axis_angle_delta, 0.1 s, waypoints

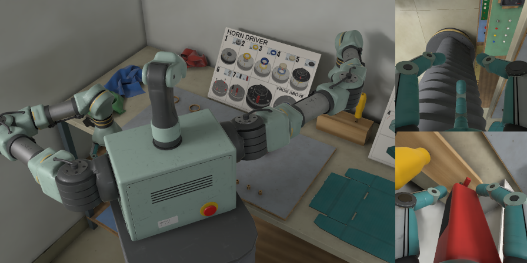R 366 -735 939, 1 2 -100, 66 75 2, 53, tips 0 -33 145, 31 16 146, -31 16 146. L 373 102 950, -2 -2 -100, 89 -46 -1, 55, tips 0 35 146, 31 -18 147, -31 -18 147. Base. Camera -779 182 1986, 73 -23 -64, -35 -94 -5

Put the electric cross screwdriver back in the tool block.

right position: 0.0 0.0 3.0; gripper: 5.7; thumb: 0.0 -0.2 0.1; index: 0.1 0.2 0.0; middle: -0.1 0.2 0.1
left position: -0.1 0.0 -0.1; rotation: 0.16 -0.98 0.08 0.1; gripper: 5.5; thumb: 0.0 0.0 0.0; index: 0.0 0.0 0.0; middle: 0.0 0.0 0.0
base: 0.0 0.0 0.0
